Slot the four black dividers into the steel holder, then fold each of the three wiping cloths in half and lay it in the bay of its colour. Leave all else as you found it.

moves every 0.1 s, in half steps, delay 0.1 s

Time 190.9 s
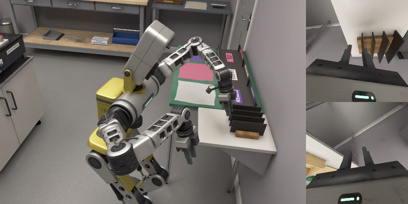C536 R550711445530594485544500590032e480663399 L607717534530594484545500589032e564661609

B552503567
B549503563
B545502558
R500500500 L500500500 B541502553
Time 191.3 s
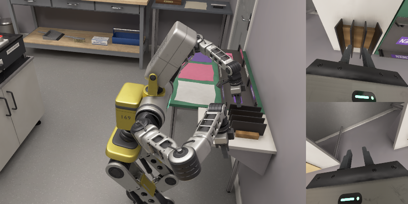C536 R586711455533594492525500597032e528662396 L624717554533594491526500596032e566660618

B536501547
B531501541
B526501534
R498500499 L501500498 B521501527
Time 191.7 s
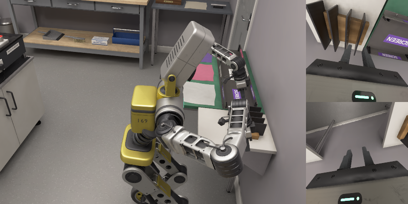C536 R608711465534594496512500599032e561663400 L632717569534594495513500599032e566660625

L501500498 B515500520
B510500512
R499498498 L499498498 B504500505
hold
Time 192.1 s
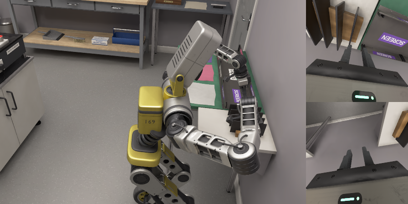C536 R617711470534594498507500600032e575663403 L635717575534594497507500600032e566660628

R498500499
hold
hold
hold
L509516490500502500500
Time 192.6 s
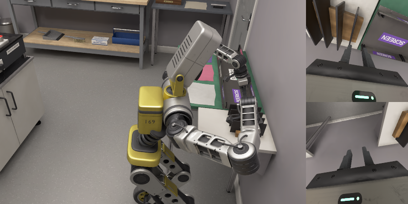C536 R616711470534594498507500600032e575663403 L635717575534594497507500600032e566660628

L518534478500506500500
L527550470500508500500
L529560468501508498496
L520566478501506498500
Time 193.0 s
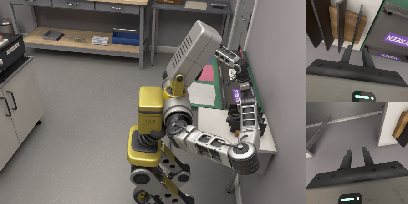C536 R616711470534594498507500600032e575663403 L639724571534594496511500599032e572661625

L508562492500502500494e521532497
L501554498
L500542500500500500496
L498524499
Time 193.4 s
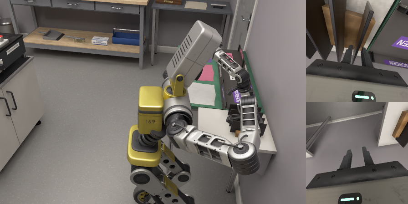C536 R616711470534594498507500600032e575663403 L641737568534594496513500599026e577667623

L500508500500500500478
L500500500
hold
hold
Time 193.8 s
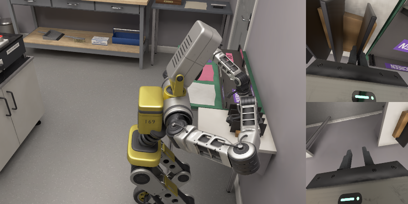C536 R616711470534594498507500600032e575663403 L641741568534594496514500599006e578668623

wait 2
L500476500
L499450502
L500422506
L500406515
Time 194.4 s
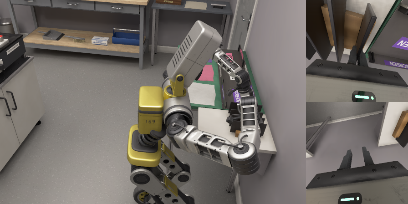C536 R616711470534594498507500600032e575663403 L641735568534594495514500599006e577667623

L499412541e461480521
L501432568e453490529
L502468579
L501502575
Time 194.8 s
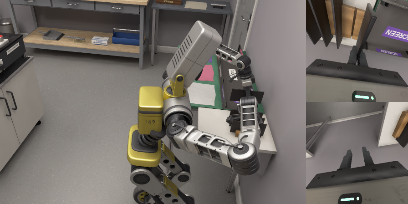C536 R616711470534594498507500600032e575663403 L641717576534594495514500599006e569663627

L501524552
L501532527
L499534510
L499532504
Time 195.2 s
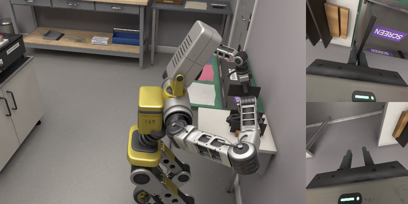C536 R616711470534594498507500600032e575663403 L641721588534594495514500599006e564668632

L500520500
hold
hold
hold
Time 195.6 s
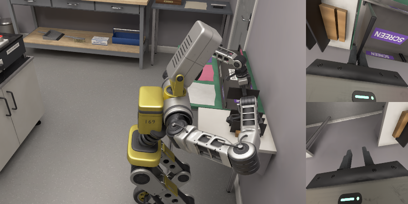C536 R616711470534594498507500600032e575663403 L641725588534594496513500599006e564669633

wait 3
L500502500
L500506500
L501510498
L501510498498500499500
L500510500
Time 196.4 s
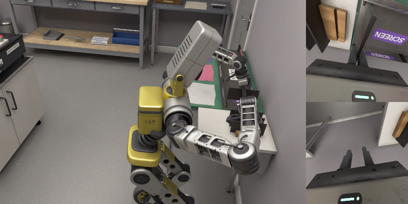C536 R616711470534594498507500600032e575663403 L641726588534594496513500599006e564670633

L499512502
L502512501
L502510499
L502508499
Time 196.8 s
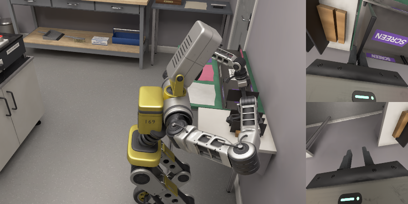C536 R616711470534594498507500600032e575663403 L641729588534594495513501599006e564671633

L502508499
L502510501
L502510501
L500510500
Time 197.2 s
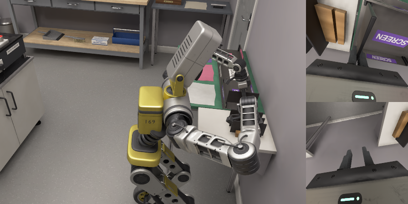C536 R616711470534594498507500600032e575663403 L642731588534594495514501599006e565671633

L500510500
L500510500
L500508500e501494498
L500506500
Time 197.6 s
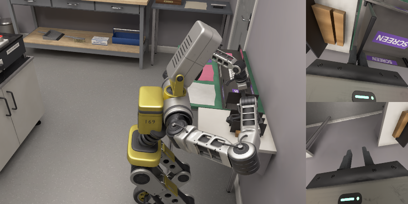C536 R616711470534594498507500600032e575663403 L642734588534594495514501599006e565672633

hold
hold
hold
L498508499
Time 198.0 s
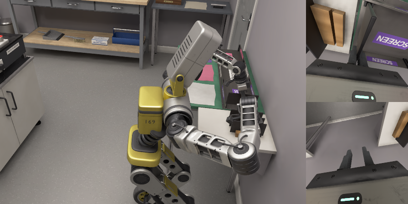C536 R616711470534594498507500600032e575663403 L642734588534594495514501599006e565671632

L498518499
L500524500
L500524500
L498520501e501516502
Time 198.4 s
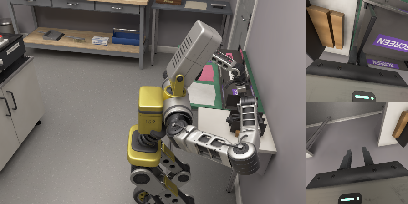C536 R616711470534594498507500600032e575663403 L642739588534594495513501599006e566672632

L498516499500500500526e501520504
L500510500
hold
hold
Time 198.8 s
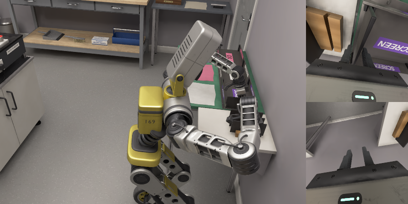C536 R616711470534594498507500600032e575663403 L642741588534594495513500599032e566675633

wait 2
L500480500
L500456500
L499430496
L498416485
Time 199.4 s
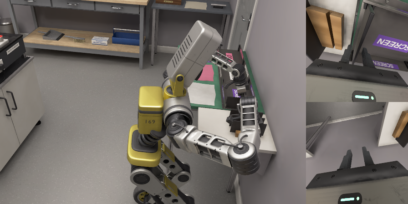C536 R616711470534594498507500600032e575663403 L642737588534594495513501599032e566674633

L496432453e515464481
L494458422
L494480405
L493494401
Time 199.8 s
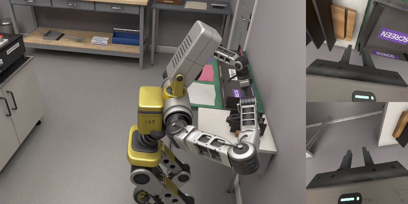C536 R616711470534594498507500600032e575663403 L641723579534594495513500599032e569668629

L491508409
L492518421e541482455
L495526447
L499530473
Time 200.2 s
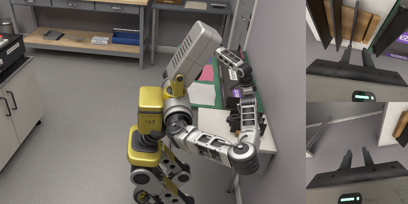C536 R616711470534594498507500600032e575663403 L640724559534594495513500599032e579663620

L500522492
hold
hold
hold
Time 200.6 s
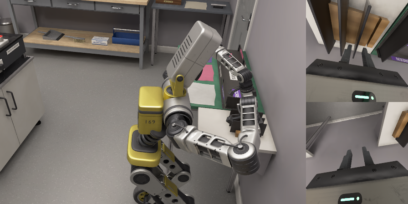C536 R616711470534594498507500600032e575663403 L640728555534594495513500599032e582664617

hold
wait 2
L500514500
L500528500501500498496
L498542499
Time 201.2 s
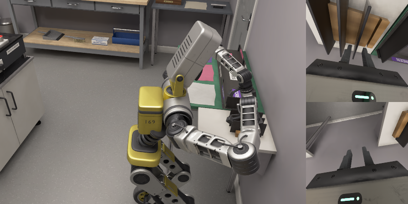C536 R616711470534594498507500600032e575663403 L639730555534594495513500599031e582664617

L498546499
L498542499
L498532499500500500494
L500518500
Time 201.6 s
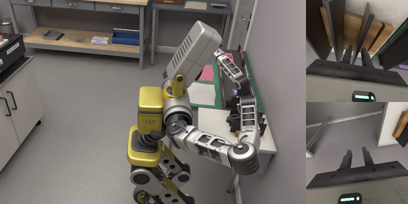C536 R616711470534594498507500600032e575663403 L639739555534594495513500599022e584668617

L500504500500500500478
L500500500
hold
hold
hold
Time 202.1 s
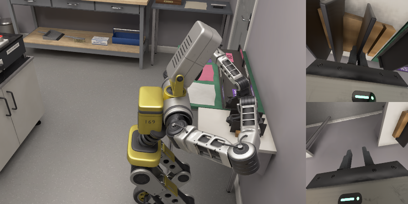C536 R616711470534594498507500600032e575663403 L639741555534594495513500599006e584669617

hold
L500476500e497484497
L500450500
L501422504
L502406515
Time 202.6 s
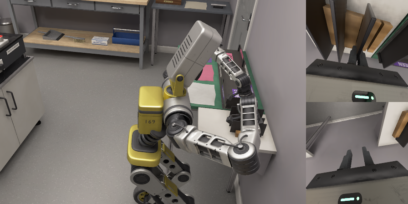C536 R616711470534594498507500600032e575663403 L639733555534594495513500599006e583666617

L505412543
L508432570e456488534
L511460592
L512484603
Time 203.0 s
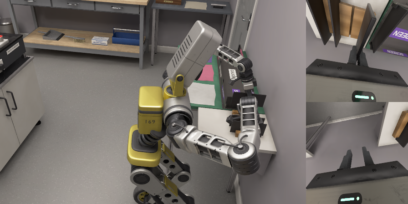C536 R616711470534594498507500600032e575663403 L640716567534594495514500599006e575662623

L513498607
L513500607
L513500607e462522527
R501500502 L513500607e465516522
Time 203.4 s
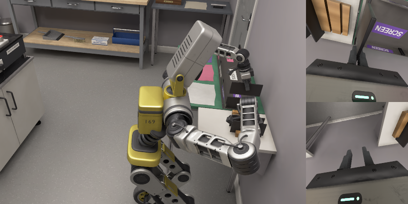C536 R616711470534594498507500600032e575663403 L643715590534594495514501599006e565668632

R507504520 L513500607
R515508545500502500500 L513500607
R524512573 L513500607
R532516591500502500500 L513500607
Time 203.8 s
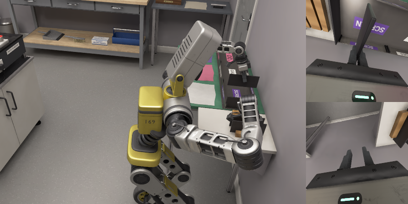C536 R619712477534594498508500600032e580662407 L646715614534594495514501599006e558673636

R534518600500504500500 L513500607
R534518600e554488599 L515500607e504498499
R534518600501502498500 L513500607e514492493
R534518600501504498500 L514498605
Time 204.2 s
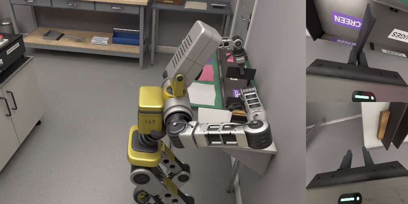C536 R626716499533594497510500600032e593659427 L648716638534594495514501599006e558674637

R535518602 L512506594
R535518600501502498500 L511514577
R532524591501502498500 L505524551
R527530578 L503530528
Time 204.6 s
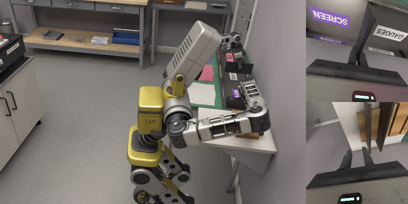C536 R633720521534594495512501599032e600661450 L650718656534594495513501599006e564674634

R518536550502502501500 L503534511
R510536523 L501532502
R504522507501500498500 L500518500
L498504499
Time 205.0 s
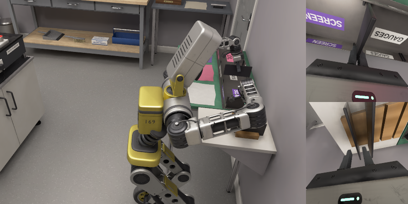C536 R636728530533594495513500599032e602666463 L651725659534594495513500599006e565677634

hold
hold
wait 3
L502502499
L504504499
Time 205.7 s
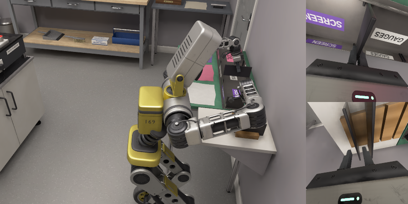C536 R636728531534594495513500599032e602666463 L650725659534594495513500599006e565678634

L502508499
L501510498
L500510500
L500508500
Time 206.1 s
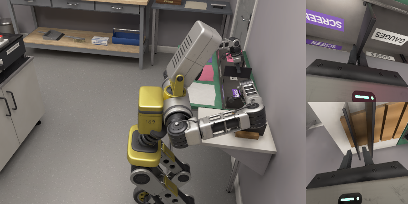C536 R636728531534594495513500599032e602666463 L651727659534594495513500599006e565678634

L500508500
L502508501
L502510501
L502510499
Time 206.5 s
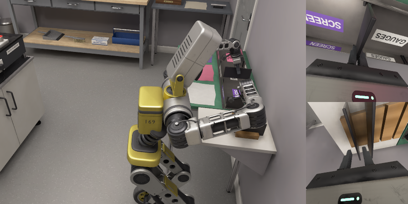C536 R636728531534594495513500599032e602666463 L651729659534594495513500599006e565679634

L502508499
L502508499
L502508501
L500510500
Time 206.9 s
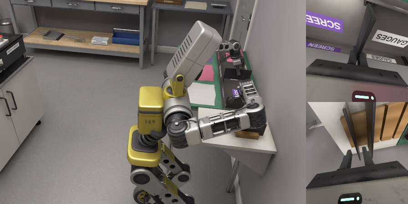C536 R636728531534594495513500599032e602666463 L652731658534594495513500599006e566680634

L500510500
L500508500
L500508500
L500508500
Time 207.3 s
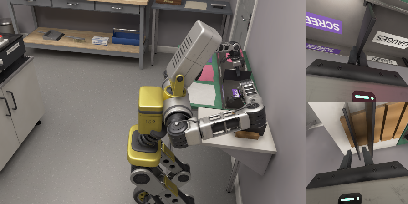C536 R636728531534594495513500599032e602666463 L652734658534594495513500599006e566680634

L500506500
hold
hold
hold
R500514500 L498508499
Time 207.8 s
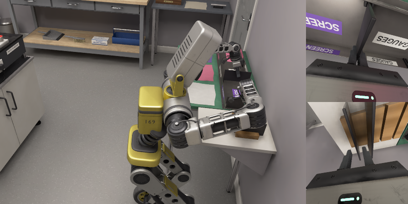C536 R636728531534594495513500599032e602666463 L652735658534594495513500599006e566681634

R500530500500500500496 L498518499
R500542500 L500524500
R501546498500500500496 L500522500e498502499
R501542498 L500520500
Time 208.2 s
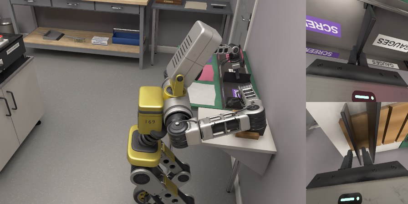C536 R636735531534594495513500599026e603669464 L652739658534594495513500599006e566682634

R500532500 L500516500
R500518500 L498510499
hold
hold
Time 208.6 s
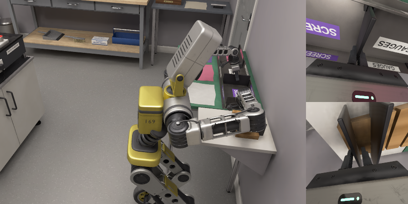C536 R636741530534594495513500599026e604672464 L652742658535594495513500599006e566683634

R500500500500500500496
hold
hold
hold
R500498500500500500478 L500502500500500500526
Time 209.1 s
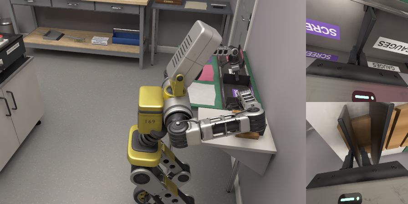C536 R636741530534594495513500599022e604672464 L651742658534594495514500599006e566683634

hold
hold
hold
R500500500
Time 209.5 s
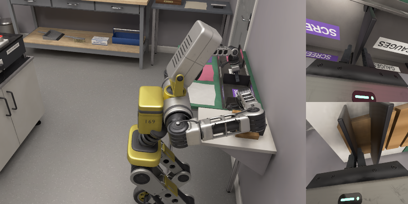C536 R636740530534594495513500599006e604672464 L652742658534594495514500599032e566683634

hold
hold
R500480500 L500478500
R500456500 L500452500
R499430498 L498424493
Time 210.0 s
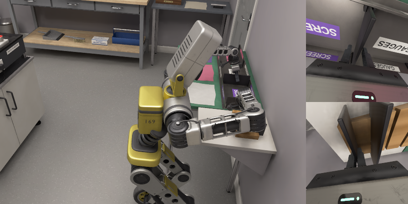C536 R636739530534594495513500599006e604672464 L652740658534594495514500599032e566682634

R498414493500502500500 L497414481
R494410478 L495432449e478472506
R486420459 L489464418e468480512
R478444436500502500500e482462435 L487486401
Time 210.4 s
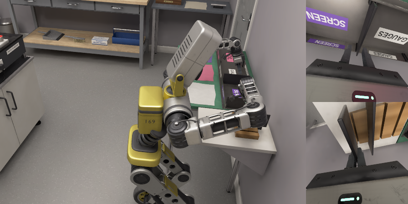C536 R635722528534594495514500599006e602663461 L651724653535594495514500599032e563677635

R472468418500504500500 L486496397
R470484409 L486498395
R469494407499504502500 L487500393
R469498407499504502500 L487500393
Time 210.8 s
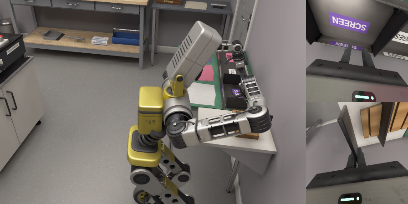C536 R630713512535594495515500599006e598657444 L648722631535594496513499599032e557676637

R469498405499504502500 L486500395e512486493
R469498405 L486500395e515478490
R467498406498504499500 L486498395
R468498409498504499500 L486498397
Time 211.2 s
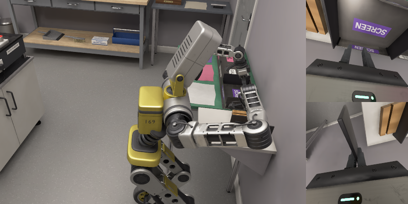C536 R623713491534594494518499598006e591658423 L646722607535594496513500599032e559673636

R471496414499504502500 L486500397
R477498432e451512442 L486500395
R485498455 L486500395
R494498478 L486500397e546470458
